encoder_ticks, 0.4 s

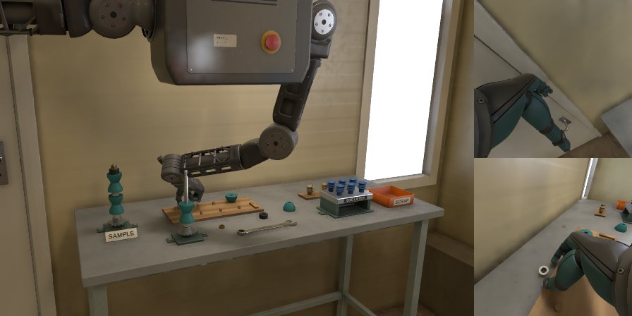R joints 7 -4 -49 68 -45 -83 146, 452 -30 26, 49 10 -86, 21 -98 1, 21, tips 15 21 124, 15 72 126, 6 44 74, -10 40 66. L joints 19 85 14 115 84 -88 24, 456 444 598, 0 0 -100, -100 0 0, 96, tips 15 12 123, 21 -106 124, 4 -106 125, -13 -107 122. Torso joints 563. Base. Camera -863 361 509, 89 -40 -23, -41 -91 1
2129,1998,1488,2823,1541,1107,3706,21,15,21,124,15,72,126,6,44,74,-10,40,66,2260,3013,2205,3357,2998,1048,2318,96,15,12,123,21,-106,124,4,-106,125,-13,-107,122,563,0,0,2048

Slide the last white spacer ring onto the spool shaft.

2187,1972,1468,2731,1584,1106,3756,1,16,37,121,17,54,121,6,44,71,-10,40,63,2260,3010,2206,3358,2997,1046,2317,96,15,12,123,21,-106,124,4,-106,125,-13,-107,122,564,0,0,2048
